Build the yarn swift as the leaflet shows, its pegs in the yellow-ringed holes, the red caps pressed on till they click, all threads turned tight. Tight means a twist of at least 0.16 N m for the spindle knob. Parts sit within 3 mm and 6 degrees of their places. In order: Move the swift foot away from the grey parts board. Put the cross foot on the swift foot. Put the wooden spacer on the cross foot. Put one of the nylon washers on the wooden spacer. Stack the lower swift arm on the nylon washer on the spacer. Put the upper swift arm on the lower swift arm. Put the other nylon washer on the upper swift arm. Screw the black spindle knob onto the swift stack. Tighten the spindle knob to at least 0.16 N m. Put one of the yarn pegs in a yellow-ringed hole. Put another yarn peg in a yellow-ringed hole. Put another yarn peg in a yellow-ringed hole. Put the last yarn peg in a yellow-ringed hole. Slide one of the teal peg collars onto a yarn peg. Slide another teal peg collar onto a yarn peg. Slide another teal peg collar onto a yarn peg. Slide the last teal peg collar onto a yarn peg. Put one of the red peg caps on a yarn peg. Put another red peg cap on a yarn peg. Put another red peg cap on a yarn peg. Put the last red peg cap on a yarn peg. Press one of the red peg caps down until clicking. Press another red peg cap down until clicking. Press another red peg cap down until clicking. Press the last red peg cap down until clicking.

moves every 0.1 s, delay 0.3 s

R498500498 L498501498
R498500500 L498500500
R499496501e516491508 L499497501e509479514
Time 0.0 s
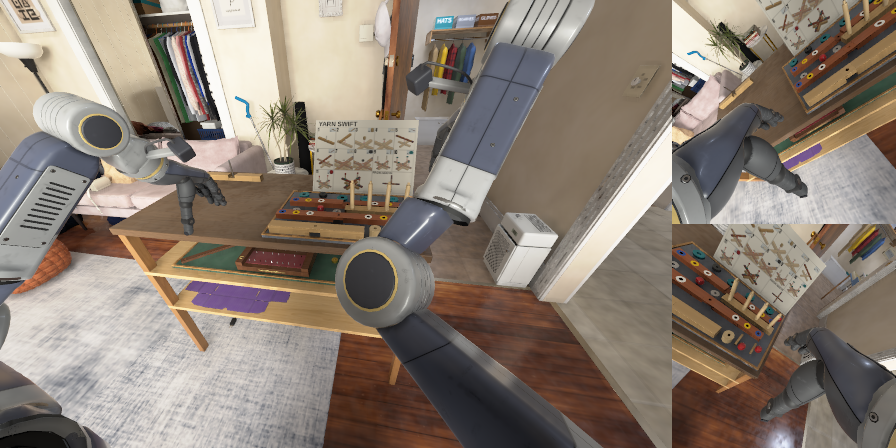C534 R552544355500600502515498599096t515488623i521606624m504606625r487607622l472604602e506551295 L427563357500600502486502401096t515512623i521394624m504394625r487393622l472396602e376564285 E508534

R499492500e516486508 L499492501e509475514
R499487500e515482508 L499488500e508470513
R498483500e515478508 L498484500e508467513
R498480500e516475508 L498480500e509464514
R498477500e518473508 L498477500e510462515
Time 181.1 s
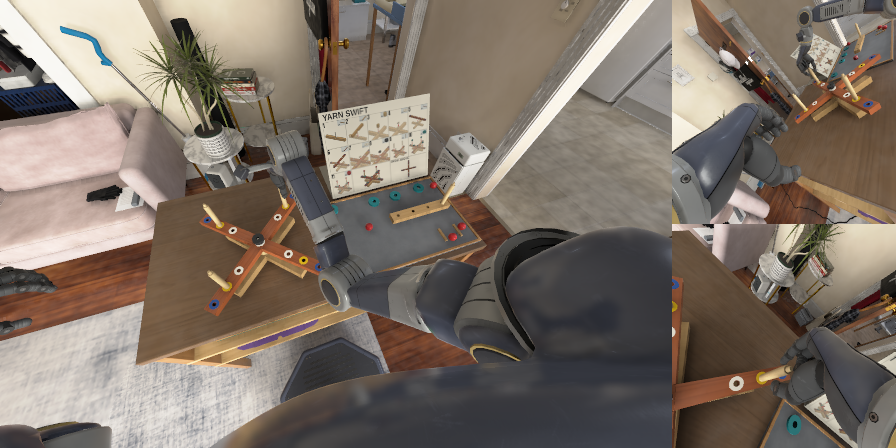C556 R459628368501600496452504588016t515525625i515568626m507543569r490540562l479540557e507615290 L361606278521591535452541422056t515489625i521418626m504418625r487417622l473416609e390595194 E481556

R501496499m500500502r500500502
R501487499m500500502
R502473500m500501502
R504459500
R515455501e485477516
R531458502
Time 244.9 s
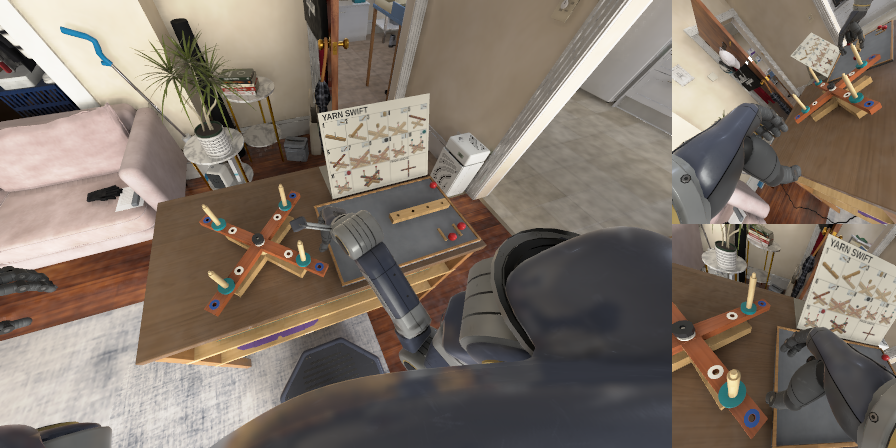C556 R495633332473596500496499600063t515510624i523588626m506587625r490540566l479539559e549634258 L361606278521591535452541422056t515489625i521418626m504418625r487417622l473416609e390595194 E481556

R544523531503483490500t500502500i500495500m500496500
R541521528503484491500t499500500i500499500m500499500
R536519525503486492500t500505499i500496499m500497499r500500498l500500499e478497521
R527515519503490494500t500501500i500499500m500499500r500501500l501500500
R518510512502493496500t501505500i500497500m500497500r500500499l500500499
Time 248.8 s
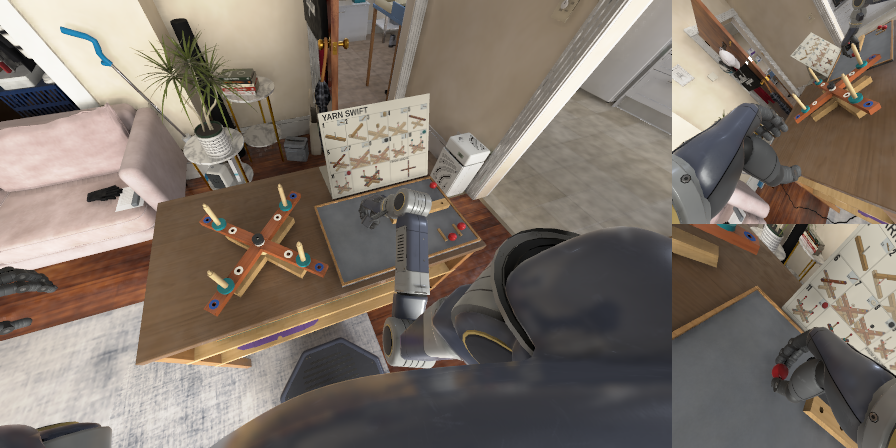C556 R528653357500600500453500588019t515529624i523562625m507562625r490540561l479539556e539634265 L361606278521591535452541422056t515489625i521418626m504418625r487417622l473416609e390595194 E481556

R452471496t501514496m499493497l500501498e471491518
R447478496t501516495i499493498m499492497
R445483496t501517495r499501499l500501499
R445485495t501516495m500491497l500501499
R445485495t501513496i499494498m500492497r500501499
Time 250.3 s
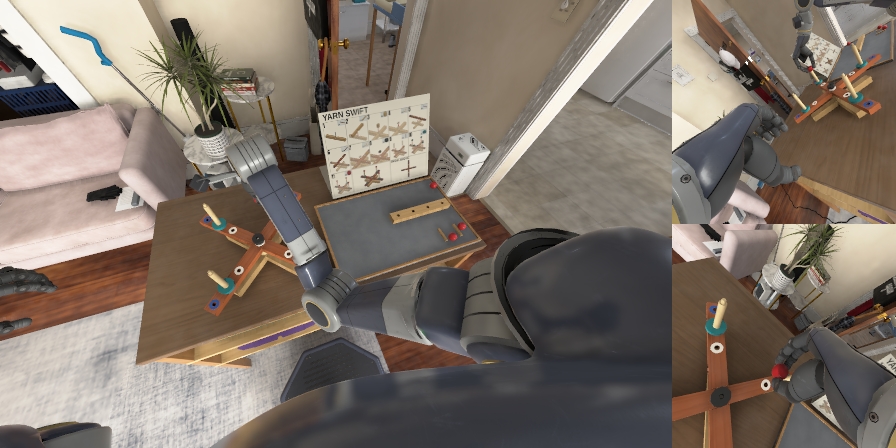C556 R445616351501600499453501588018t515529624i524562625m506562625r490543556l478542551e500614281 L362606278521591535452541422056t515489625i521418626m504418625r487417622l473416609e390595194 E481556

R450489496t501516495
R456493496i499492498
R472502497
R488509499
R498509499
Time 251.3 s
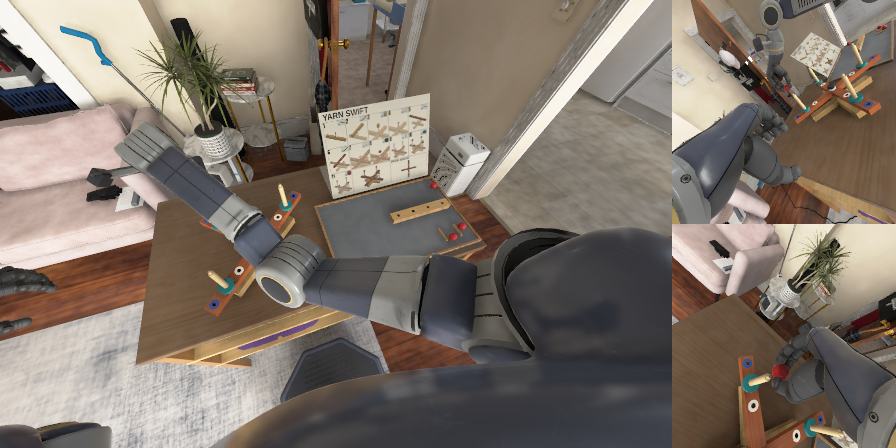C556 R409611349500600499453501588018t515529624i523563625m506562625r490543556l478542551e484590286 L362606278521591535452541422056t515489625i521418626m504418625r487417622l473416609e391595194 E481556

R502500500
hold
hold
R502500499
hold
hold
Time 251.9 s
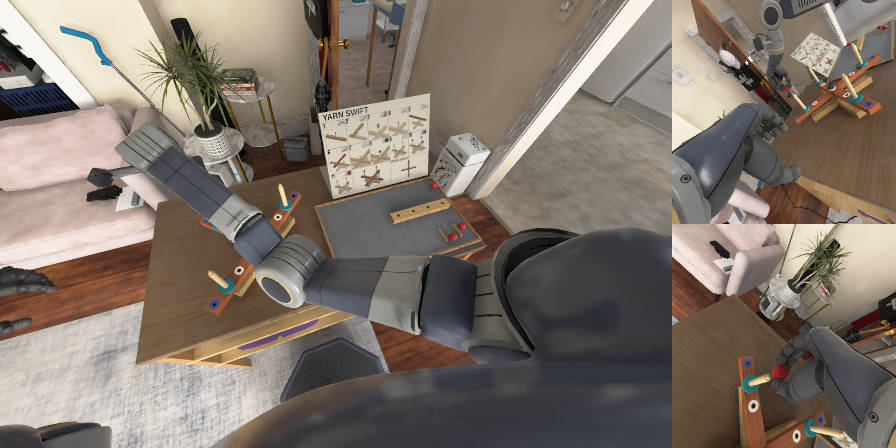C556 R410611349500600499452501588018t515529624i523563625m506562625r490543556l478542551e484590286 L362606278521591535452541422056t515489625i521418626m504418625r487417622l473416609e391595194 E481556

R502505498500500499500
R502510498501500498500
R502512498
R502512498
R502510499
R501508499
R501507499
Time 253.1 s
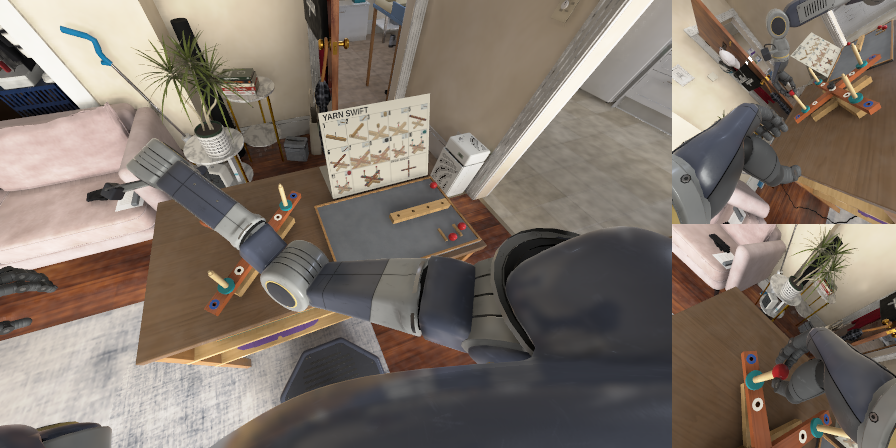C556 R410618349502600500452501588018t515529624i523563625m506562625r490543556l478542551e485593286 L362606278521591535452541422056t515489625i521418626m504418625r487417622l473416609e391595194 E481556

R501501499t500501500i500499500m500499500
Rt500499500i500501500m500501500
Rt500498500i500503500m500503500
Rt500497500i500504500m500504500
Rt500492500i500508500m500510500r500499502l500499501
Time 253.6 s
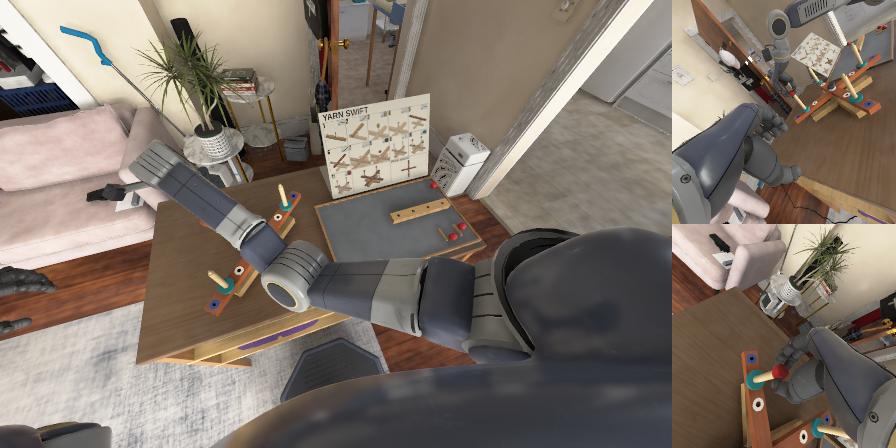C556 R410619349502600500453501588020t515528624i523563625m506563626r490543556l478542551e485594285 L362606278521591535452541422056t515489625i521418626m504418625r487417622l473416609e391595194 E481556

Rt500493500i500508500r500498506l501497503
Rr500499505l500499504
Rm501502500r500499503l500499503
Ri500501500r500500502l501500505
Rr500500502
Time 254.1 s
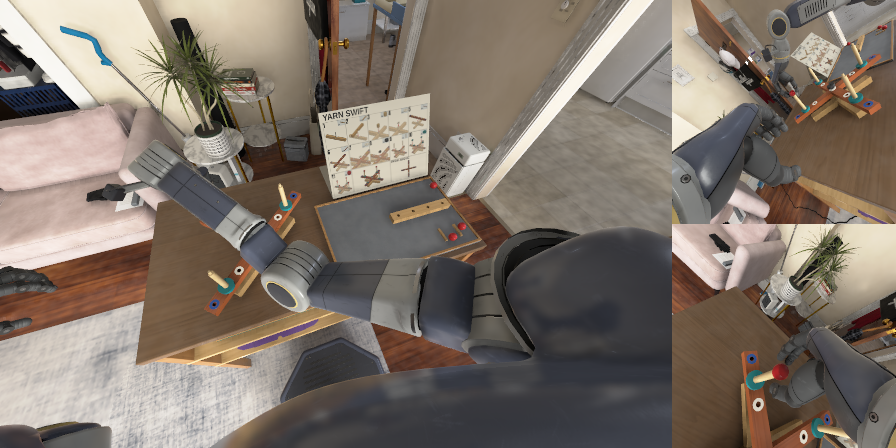C556 R410619349502600500452501588038t515520624i523572625m506573626r490541560l478540553e485593285 L362606278521591535452541422056t515489625i521418626m504418625r487417622l473416609e391595194 E481556

Rr500500502l501500504
R502495499t500501500i500499500m500499500r500499503l500500502
R502485499r500500502
R505472499r500500502
R512460499500501500500
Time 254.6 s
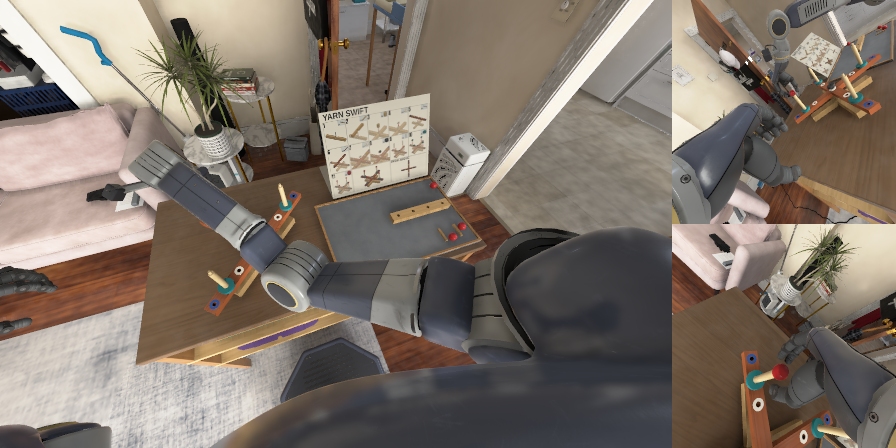C556 R410618348502600500453501588040t515519624i524574625m507574626r490541563l479539559e485593285 L362606278521591535452541422056t515489625i521418626m504418625r487417622l473416609e391595194 E481556

R526461499500503500500e495492498
R545473499500505500500
R558491499500506500500
R562506500500506499500
R563515500499506499500
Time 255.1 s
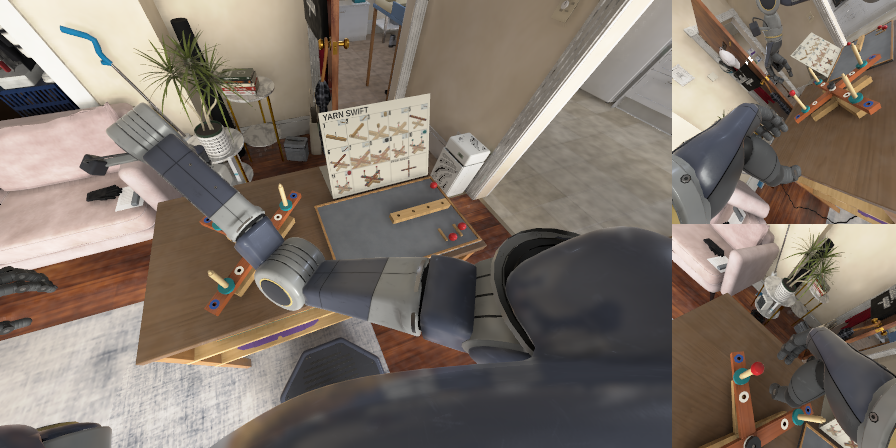C556 R418601348501600500455500589038t515520624i524573625m507573625r490540566l479539560e484590285 L362606278521591535452541422056t515489625i521418626m504418625r487417622l473416609e391595194 E481556

R562519499499507499500
R561520499499507499500
R561520499500506499500
R562520499500506500500e524522493
R562520499499507500500
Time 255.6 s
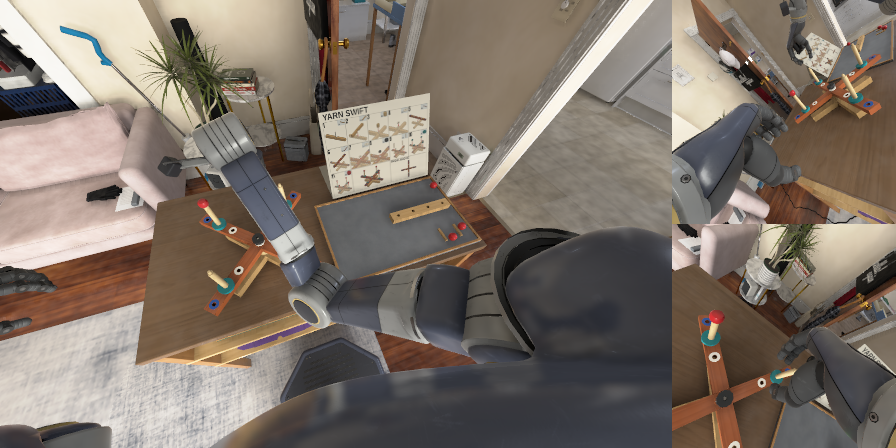C556 R450605348501600500466500594038t515520624i524573625m507573625r490540566l479539560e494608282 L362606278521591535452541422056t515489625i521418626m504418625r487417622l473416609e390595194 E481556

R561520499499507499500
R561520499500506499500
R561520499500506499500
R561519499500507500500
R560519499500507500500
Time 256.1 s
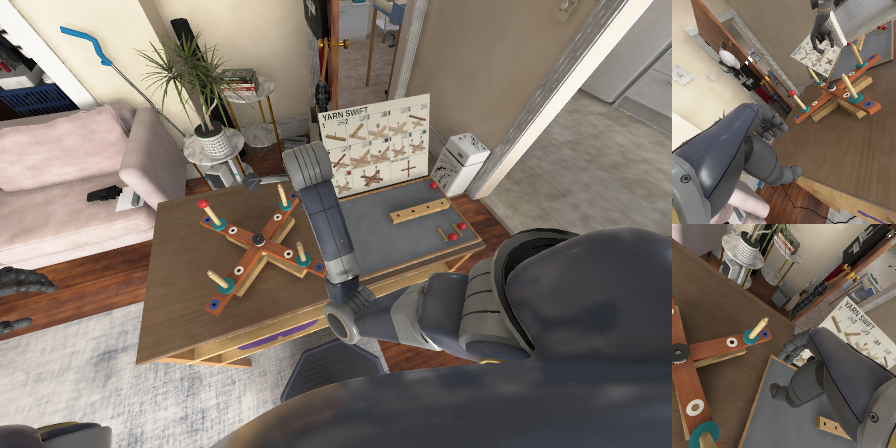C556 R483616348501600500478500597038t515520624i524573625m507573625r490540566l479539560e510622277 L361606278521591535452541422056t515489625i521418626m504418625r487417622l473416609e390595194 E481556

R560519499499506500500
R560519499500506500500
R560519499500506500500
R561519499500506500500
R561519499500506500500
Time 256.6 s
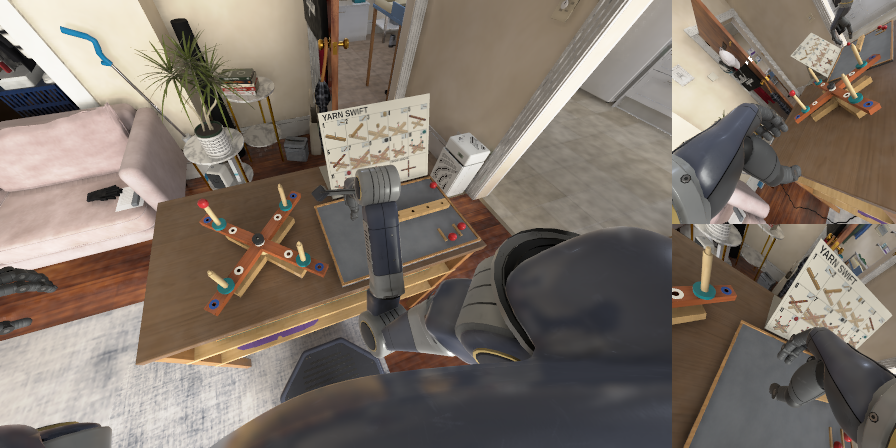C556 R516625347500600499490501599038t515520624i524573625m507573625r490540566l479539560e528631271 L361606278521591535452541422056t515489625i521418626m504418625r487417622l473416609e390595194 E481556

R560519499500507500500
R559520499500507500500
R560519499500506500500
R560519498500506499500
R560519499501507499500e490498518
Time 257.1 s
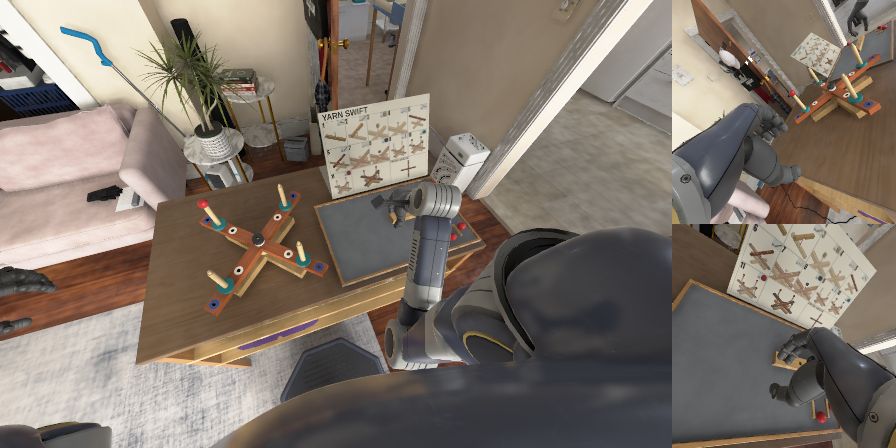C556 R548635347500600499502501600038t515520624i524573625m507573625r490540566l479539560e540634263 L361606278521591535452541422056t515489625i521418626m504418625r487417622l473416609e390595194 E481556

R560519499501507500500
R557519499500506500500
R554518499500505500500
R544514499500505500500
R532510499500504499500
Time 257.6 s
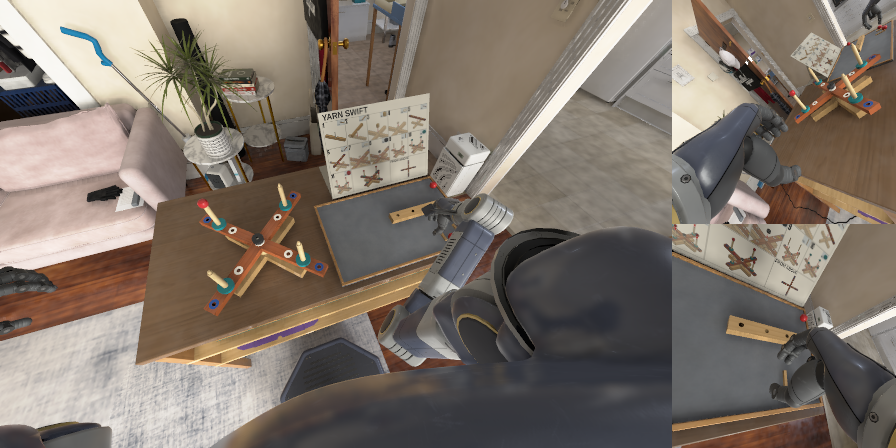C556 R581645347500600500514501599038t515520624i524573625m507573625r490540566l479539560e538634268 L361606278521591535452541422056t515489625i521418626m504418625r487417622l473416609e390595194 E481556

R519506499
hold
R501501499
hold
hold
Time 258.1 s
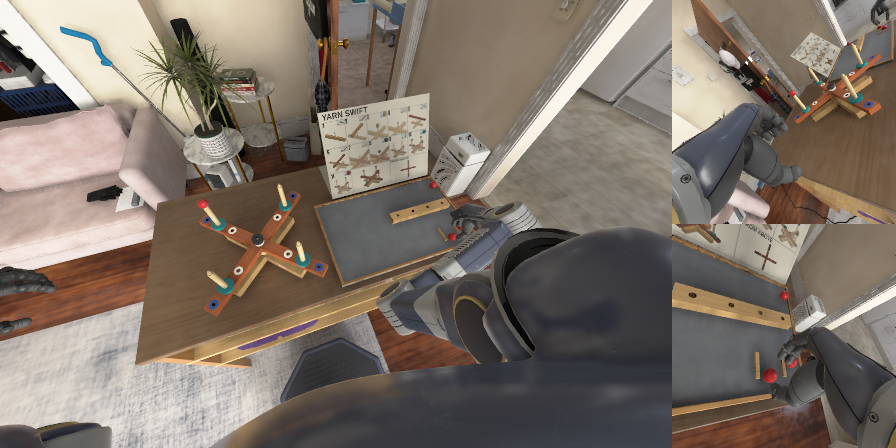C556 R599650346500600499520501598038t515520624i524573625m507573625r490540566l479539560e538631282 L361606278521591535452541422056t515489625i521418626m504418625r487417622l473416609e390595194 E481556

hold
hold
R500502500
hold
R500502500
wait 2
R501508500
R502515500
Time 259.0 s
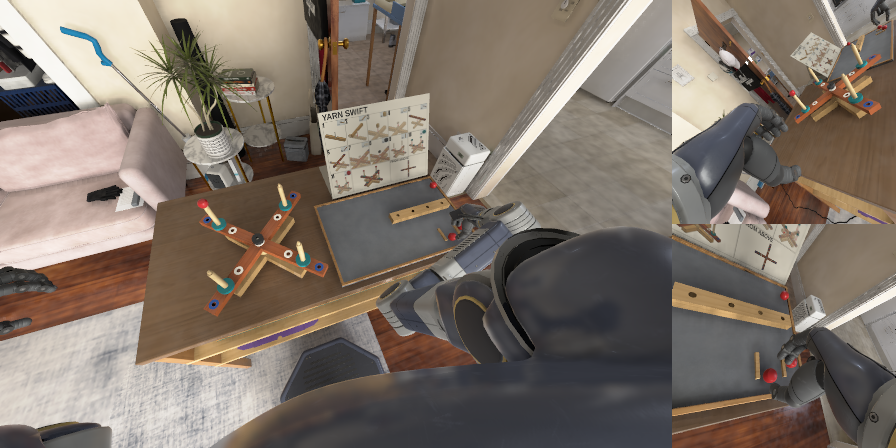C556 R598650346500600499520501598038t515520624i524573625m507573625r490540566l479539560e538631282 L361606278521591535452541422056t515489625i521418626m504418625r487417622l473416609e390595194 E481556

R502519500
R502519499t500504500i500497500m500495500
R501517499t500505500i500496500
R501513499i500496500m500494500
R501507499t500504500i500496500m500494500
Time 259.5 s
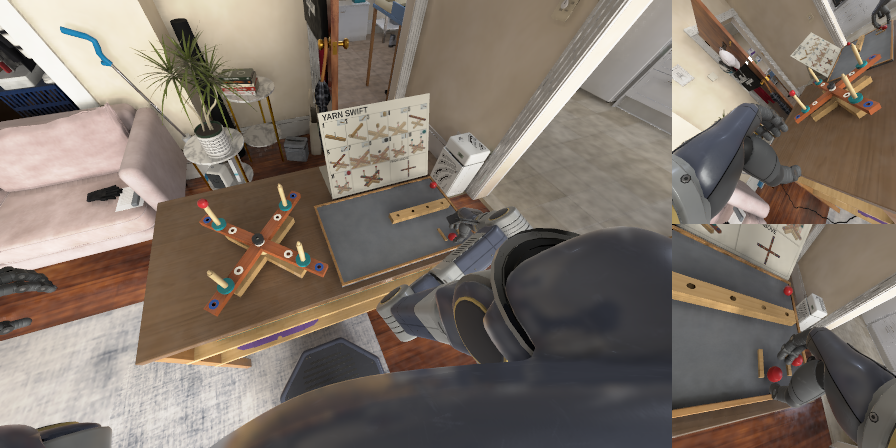C556 R599656347500600499520501598038t515520624i524573625m507573626r490540566l479539560e539632279 L361606278521591535452541422056t515489625i521418626m504418625r487417622l473416609e390595194 E481556

R501503500t500504500i500496500m500494500
Rt500504500i500496500m500494500
Rt500499500i500496500m500497500
Rt500499500i500496500m500500499
Ri500496500
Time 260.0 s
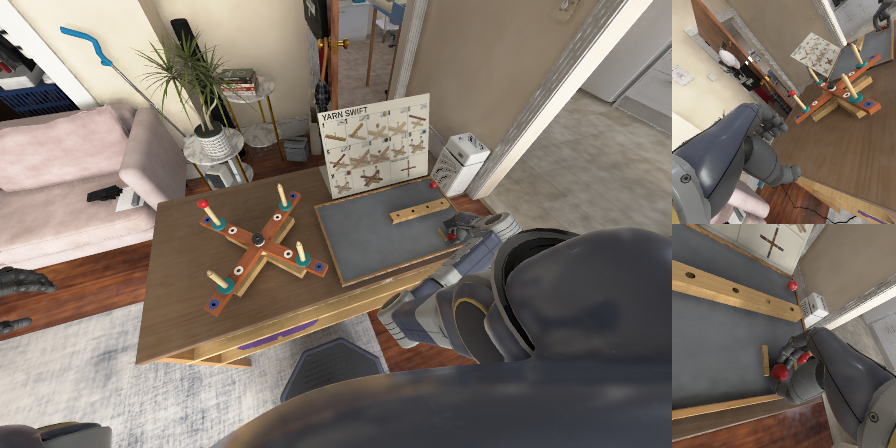C556 R599661347500600499520501598023t515527624i524566625m507564626r490540566l479539560e539632276 L361606278521591535452541422056t515489625i521418626m504418625r487417622l473416609e390595194 E481556

Ri500496500
Rt500503500i500499500m500499500
R501500499t501508498i500498499m500497499r500500499l500500499
R501495499t501510498i499498499m500496499r500500497l500500497
R500487499t501509498i499496499l501500497
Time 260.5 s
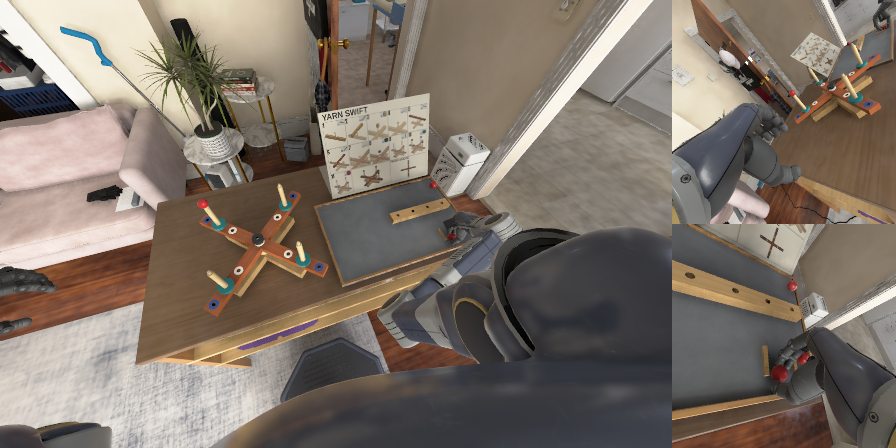C556 R599661347500600499520501598022t515525625i524561626m507563625r490540566l479539560e539632276 L361606278521591535452541422056t515489625i521418626m504418625r487417622l473416609e390595194 E481556

R496475498t501510498i499495498m499495498r500500497
R490466497500499500500t501511497i499493498m499494498r500500497l501501498e496495517
R478461493500497500500i499494498l500500498e494496512
R466460490500496500500t501513497i499493498r500500497l500500498
R455467486500495501500t501514496m500494497l500500498
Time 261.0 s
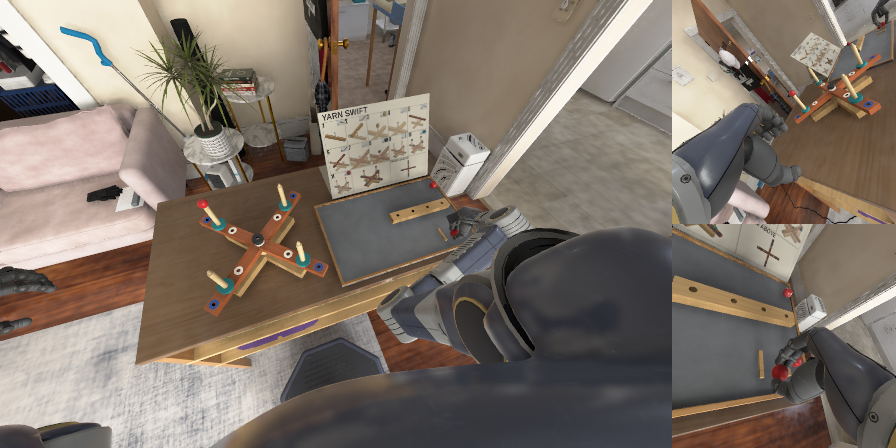C556 R597652346500600499520500598019t515528624i524562625m506562625r490540562l479539557e539632278 L361606278521591535452541422056t515489625i521418626m504418625r487417622l473416609e390595194 E481556

R448476484499494501500t501516495i499492497m500493497r500501497l500501498
R445484483499493501500l500501498
R443488483500493501500l500501498
R443489483500493501500r499501499
R443489483499493501500
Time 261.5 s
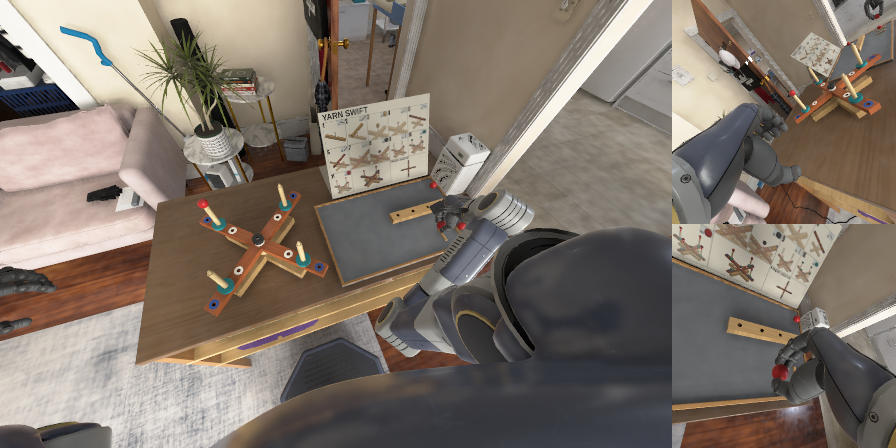C556 R575633340501600500511500599018t515529624i524561625m506561625r491541558l479540553e537633272 L361606278521591535452541422056t515489625i521418626m504418625r487417622l473416609e390595194 E481556

R443490483499493501500
R442490483499493501500r500501499l500501499
R443489483500493501500
R444489483500493501500
R444489483500493501500
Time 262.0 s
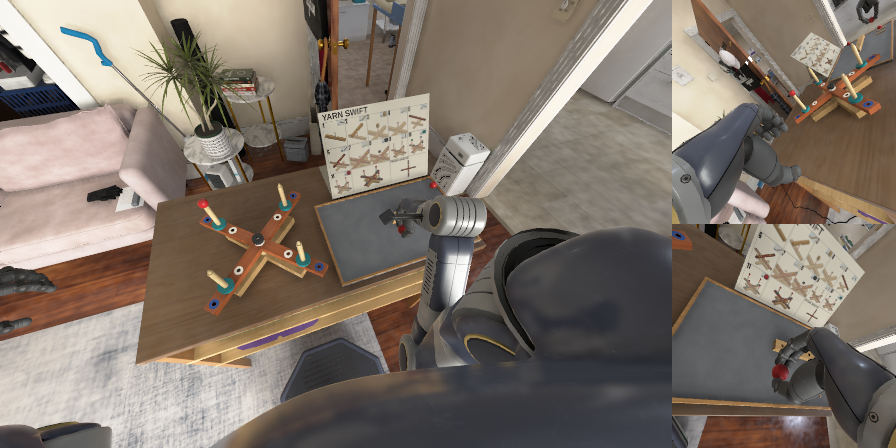C556 R543626332501600499498501600018t515529624i524561625m506561625r490542557l478541551e546634256 L361606278521591535452541422056t515489625i521418626m504418625r487417622l473416609e390595194 E481556

R444489483500493500500
R444489483499493500500
R444488483499493501500e451491511
R444488484500493501500e447487500
R444489483500493501500e448484495
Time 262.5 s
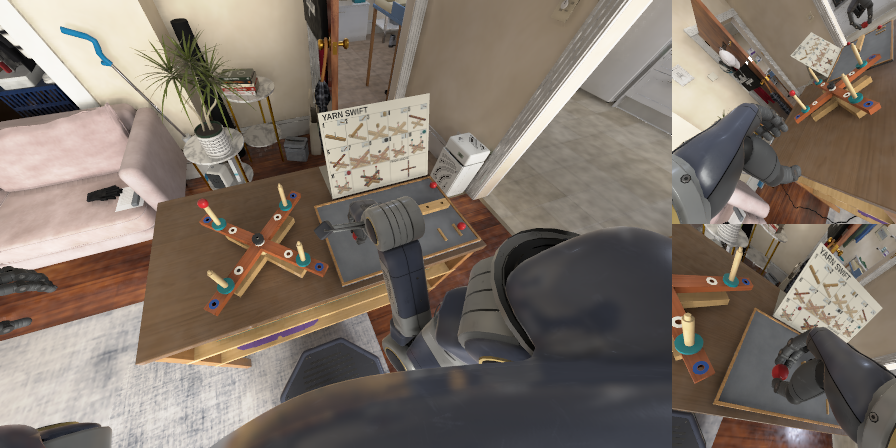C556 R515619324501600500486500599018t515529624i524561625m506561625r490542556l478542551e540634262 L361606278521591535452541422056t515489625i521418626m504418625r487417622l473416609e390595194 E481556

R444488483500493500500e451482492
R444488483500493500500e452477484
R444488484500493501500e453473473
R445488483500493501500e455468466
R445488483500493501500e460465468
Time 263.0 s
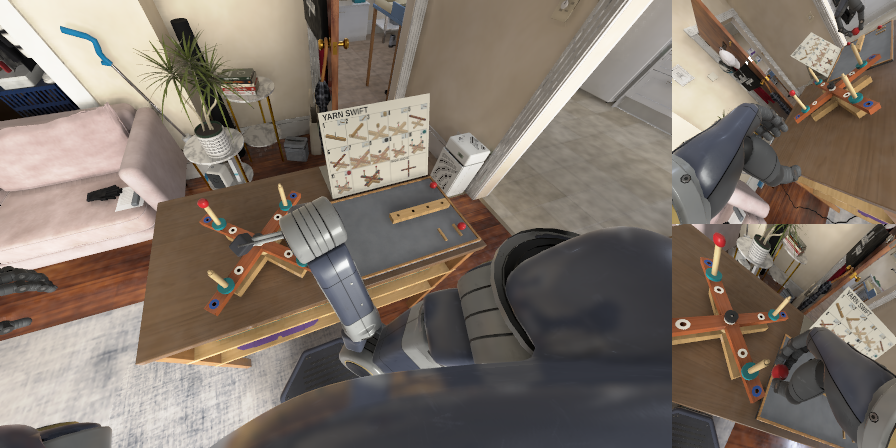C556 R480611314501600499472501596018t515529624i524561625m506561625r490542556l478542551e517628261 L361606278521591535452541422056t515489625i521418626m504418625r487417622l473416609e390595194 E481556

R444488483500493501500e467468479
R444489483500493500500e472471491
R446493484501493500500e477474497
R452503487501494501500
R462513489500495502500
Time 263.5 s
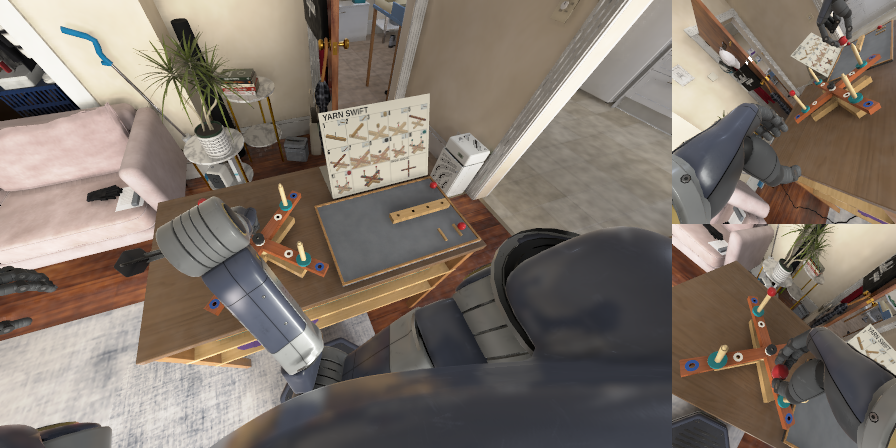C556 R451605306501600498461502592018t515529624i524561625m506561625r490542556l478542551e497613247 L362606278521591535452541422056t515489625i521418626m504418625r487417622l473416609e390595195 E481556

R480519493
R495520498
R502514500
hold
hold
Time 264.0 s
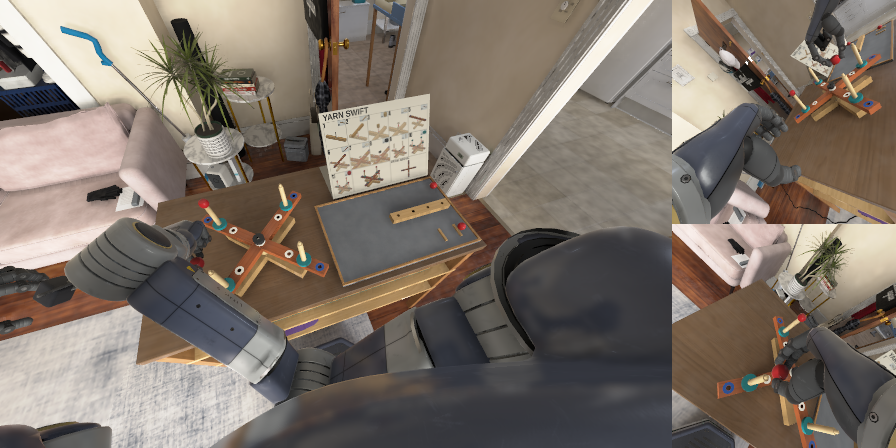C556 R428609299501600499452501588018t515529624i524561625m506561625r490542556l478542551e492607245 L362607278521591535452541422056t515489625i521418626m504418625r487417622l473416609e391595194 E481556

hold
hold
hold
hold
R502500499t502515496i498491497r500501500
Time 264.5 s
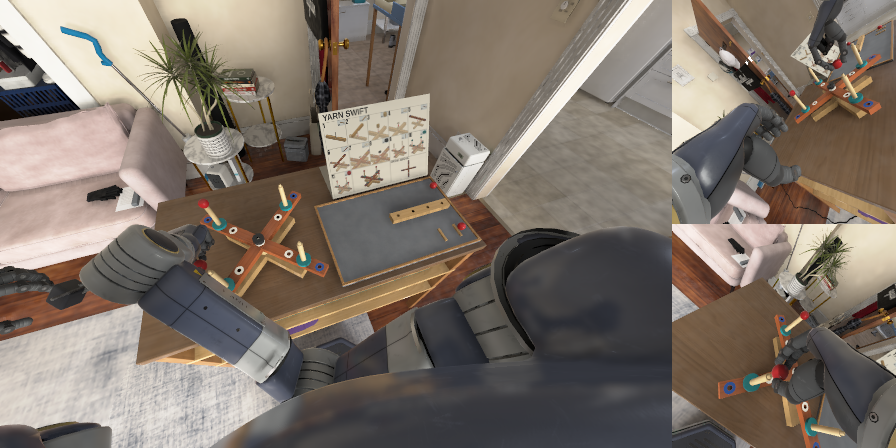C556 R428611299500600499452501588018t515529624i524561625m506561625r490542556l478542551e494609245 L362607278521591535452541422056t515489625i521418626m504418625r487417622l473416609e391595194 E481556

R502500499
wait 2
R502506500501500498500
R502511500502500497500
R501513500502500497500
R501512500
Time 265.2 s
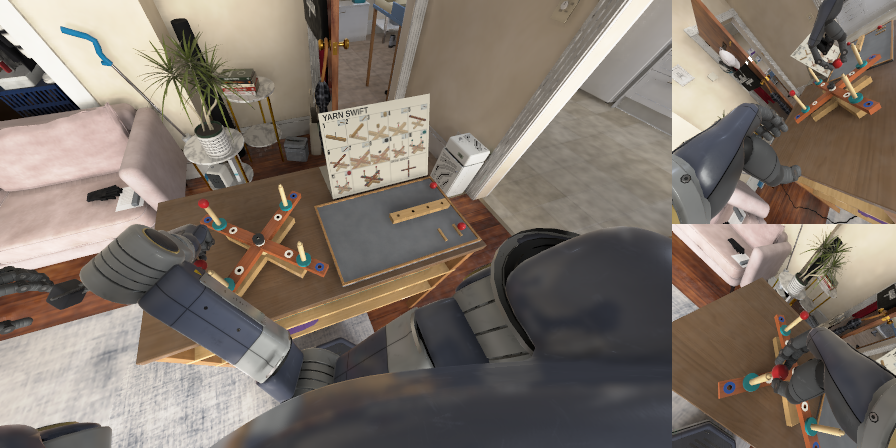C556 R428611299500600499452501588018t515528624i524561625m506561625r490543556l478542551e494609245 L362607278521591535452541422056t515489625i521418626m504418625r487417622l473416609e390595194 E481556

R502509500
R502508500
R501508499
R501507499
R501504499
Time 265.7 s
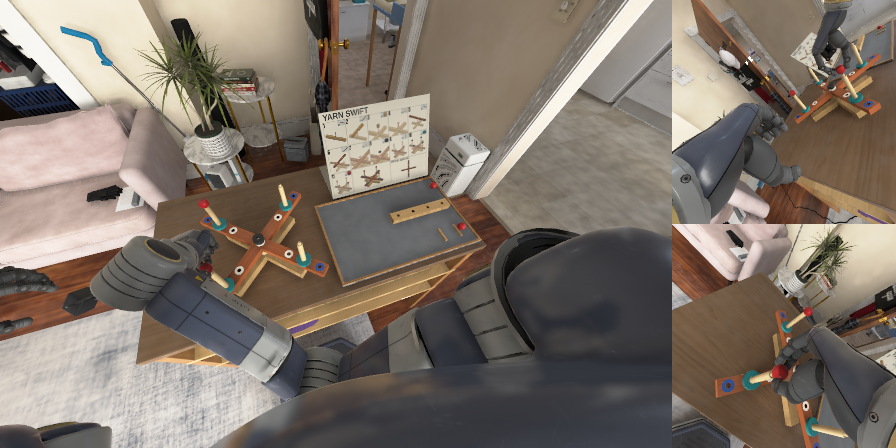C556 R429616300504600501453501588018t515528624i524561625m506561625r490543556l478542551e496612246 L362607278521591535452541422056t515489625i521418626m504418625r487417622l473416609e390595194 E481556

hold
hold
Rt501512497i499493498m500494498
R502501499t500504499i500498499m500498499
Rt500499500i500501500m500501500
Rt500498500i500502500m500502500
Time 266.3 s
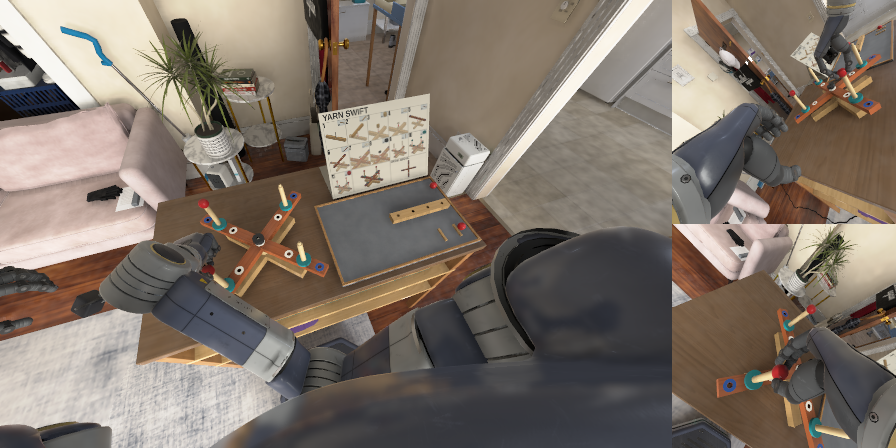C556 R429619300504600501453501588018t515528624i524561625m506561625r490543556l478542551e497613246 L362607278521591535452541422056t515489625i521418626m504418625r487417622l473416609e390595194 E481556

Rt500497500i500503500m500503500
R501501500t500496500i500504500m500504500
Rt500493500i500510500m500510500r500498503l500498503
Rt500495500r500499503
Rr500498506l501498506
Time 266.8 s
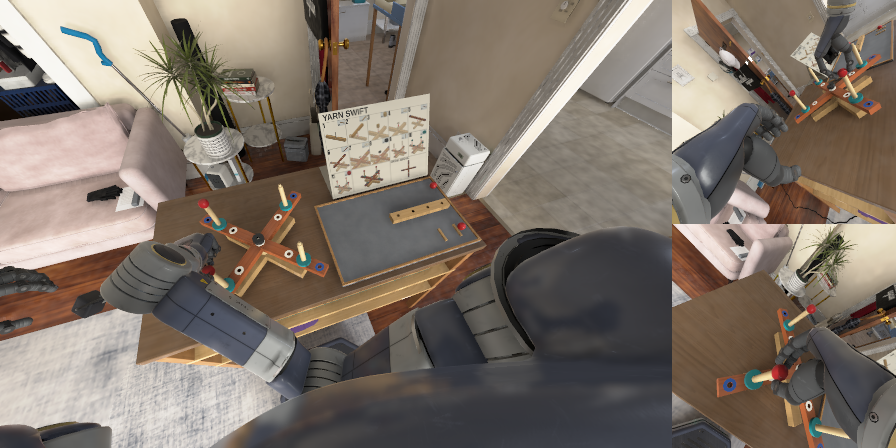C556 R429619300504600501453501588023t515526624i524564625m506564625r490543556l478542551e497613246 L362607278521591535452541422056t515489625i521418626m504418625r487417622l473416609e390595194 E481556

Ri500502500m500502500r500499504l500500504
Rl500500502
Rr500500502l500500502
R501499499t501501500r500499504l501499503
R501490499t501506500i500498500m500498500r500500502l501499502
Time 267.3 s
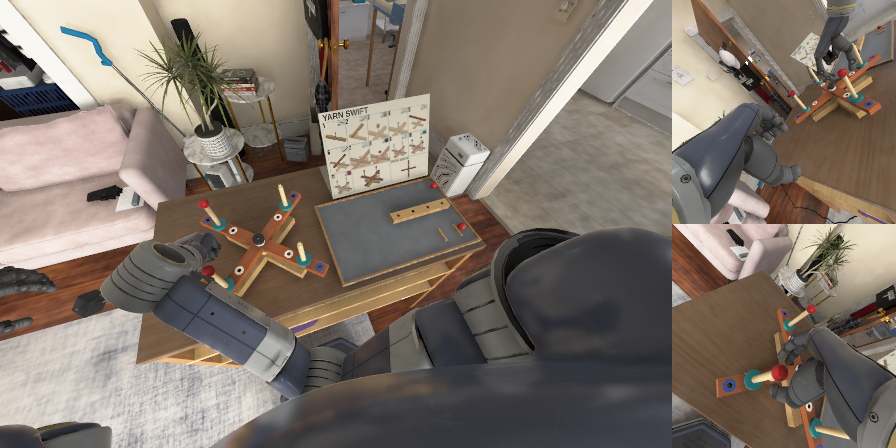C556 R429619300504600501453501588039t514519624i524573625m506574625r490541562l478540556e497613246 L362607278521591535452541422056t515489625i521418626m504418625r487417622l473416609e390595194 E481556

R504480500t501500500i500501500m500501500r500500502
R514471503t500499500i500500501m500500501e486485498
R526468507500501500500
R542479512i500499500m500499500
R554494517500502500500
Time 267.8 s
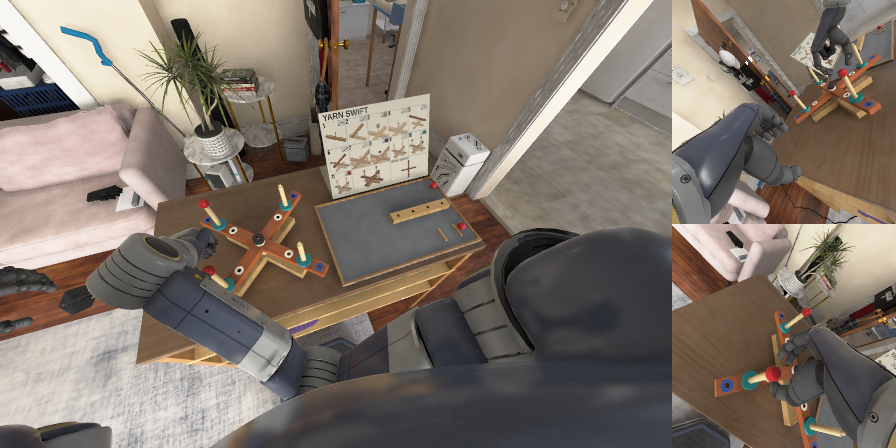C556 R430613300504600501452501588037t515522624i524573625m506574625r490540566l479539559e495611246 L362607278521591535452541422056t515489625i521418626m504418625r487417622l473416609e390595194 E481556

R559507518
R560513518500501500500e517517506
R559515518500502500500e518516506
R558516517e518515508
R558516517500502500500e519514511
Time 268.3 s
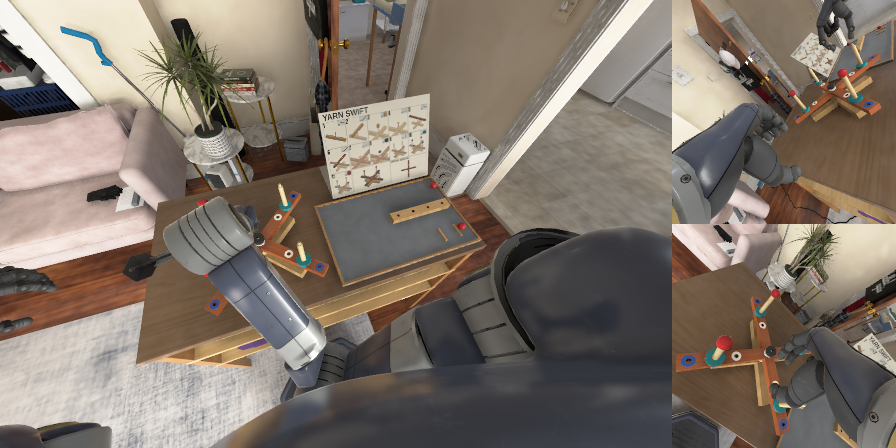C556 R452606307503600501455501589038t515520624i524573625m506573625r490540566l479539559e498615248 L362606278521591535452541422056t515489625i521418626m504418625r487417622l473416609e390595194 E481556

R558516518e519513512
R558516518500502500500e519510512
R558516517
R558516517499501500500
R558516517499502500500
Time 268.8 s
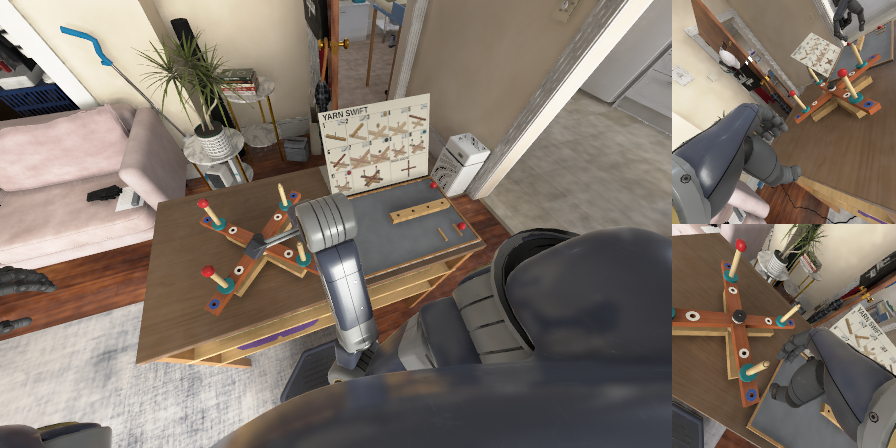C556 R486614318502600501457500590038t515520624i524573625m506573625r490540566l479539559e512625252 L361606278521591535452541422056t515489625i521418626m504418625r487417622l473416609e390595194 E481556

R558516517500502500500
R558517517e506502512
R558517517500502500500
R557517517
R557517517500502500500
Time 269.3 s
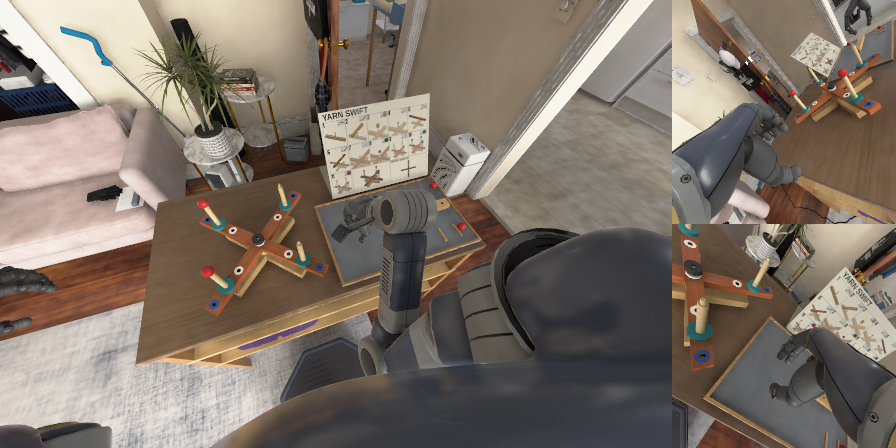C556 R518622328502600500460501592038t515520624i524573625m506573625r490540566l479539559e527632258 L361606278521591535452541422056t515489625i521418626m504418625r487417622l473416609e390595194 E481556

R558517517
R558517516501502500500
R558516516e498489550
R558516517500502500500e505486553
R559516518e515485551
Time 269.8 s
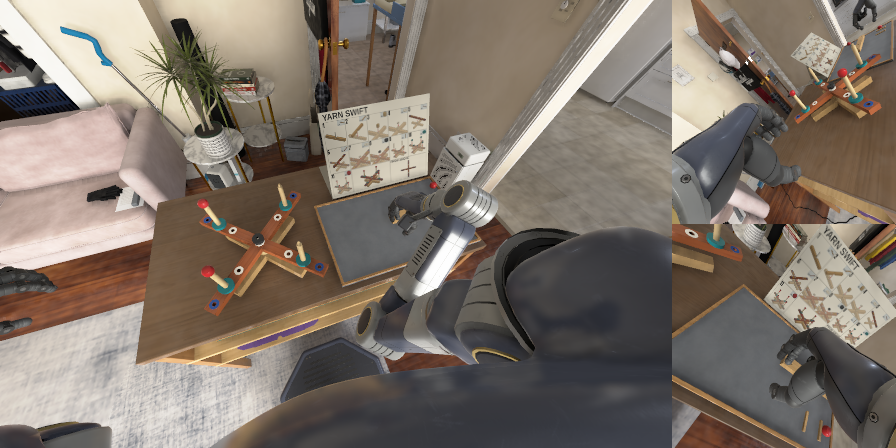C556 R549630338501600499463501593038t515520624i524573625m506573625r490540566l479539559e526631270 L361606278521591535452541422056t515489625i521418626m504418625r487417622l473416609e390595194 E481556

R559516518500502499500e523485546
R559515517e529485542
R559515517500502500500e533483537
R558516517e536482532
R553517516500502499500e535483525
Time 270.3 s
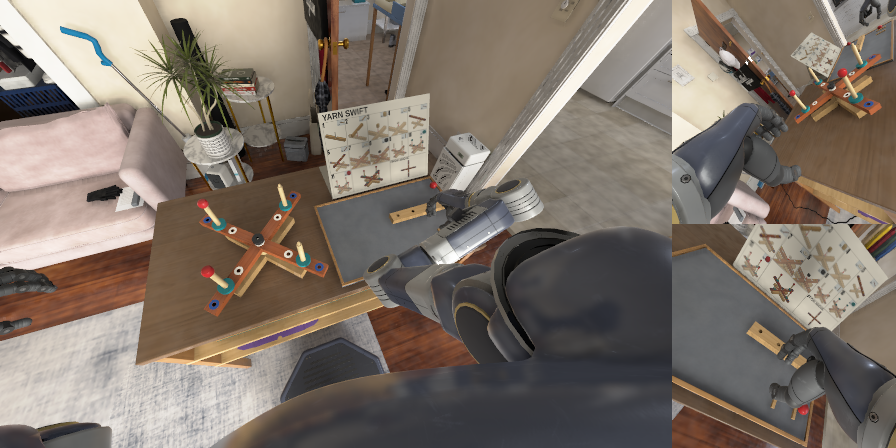C556 R581638348500600499466501594038t515520624i524573625m506573625r490540566l479539559e532624295 L361606278521591535452541422056t515489625i521418626m504418625r487417622l473416609e390595194 E481556

R546518514e531486518
R530518509
R514518503
R504512501
hold
